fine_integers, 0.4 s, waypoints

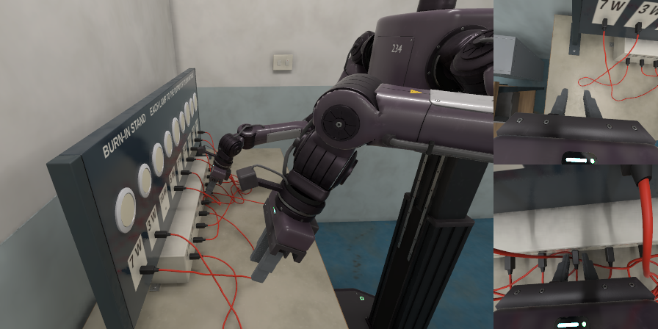R 616 -218 60, 44 0 -90, 0 -100 0, 24. L 466 346 258, 41 0 -91, 0 -100 0, 30. Base. Camera 495 669 596, -3 -90 -43, -100 3 -1
61550,-21804,5961,30597,-36,7044,2380,46589,34596,25791,30717,-9,6572,2999,0,0,0

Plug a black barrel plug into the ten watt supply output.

60778,-21715,7396,30600,-32,7059,2598,46586,34599,25785,30725,-11,6578,2999,0,-2,0
